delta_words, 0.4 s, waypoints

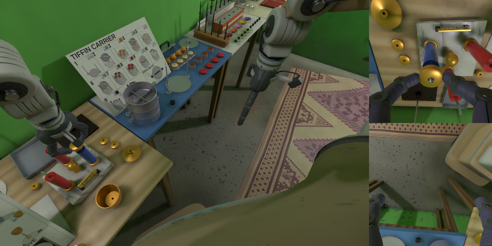R 205 394 356, 0 100 -1, -53 -1 -85, 126, tips 0 -74 146, 0 74 147. L -335 453 249, -17 98 11, -52 1 -85, 30, tips 0 24 145, 0 -22 146. Base. Camera 623, 0 81 59, 100 0 0

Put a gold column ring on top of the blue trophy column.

R tipaway 0i500500500 L left 1 down 20 tipaway 0 close 15t500493498i500510497 B500500500
